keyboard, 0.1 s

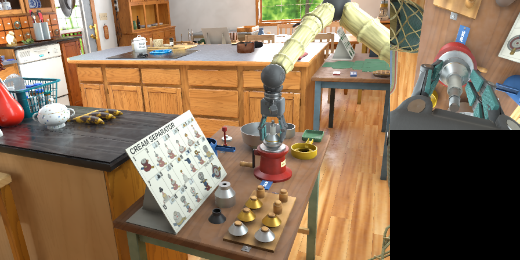R 264 505 1287, 0 100 0, -90 0 44, 62. Base. Camera 668, -2 34 94, 100 7 0

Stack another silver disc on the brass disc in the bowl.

> z5
